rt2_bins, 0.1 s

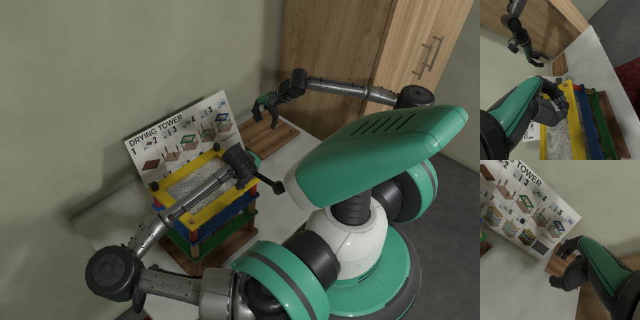R 509 -303 265, -4 1 -100, 100 2 -4, 46, tips 15 16 125, 24 77 125, 6 77 125, -10 41 66, -22 39 60. L 333 -12 331, 28 10 -96, -32 95 1, 13, tips 15 -33 124, 24 -62 125, 6 -61 125, -10 -42 56, -22 -41 51. Base. Camera -162 498 1139, 49 -50 -71, -70 -71 2

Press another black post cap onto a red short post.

0 128 128 128 128 128 128 133 128 128 128 128 128 128 128 128 128 128 128 128 128 128 128 131 116 132 127 128 141 255 128 128 128 128 128 128 128 128 128 128 128 128 128 128 128 128 128 128
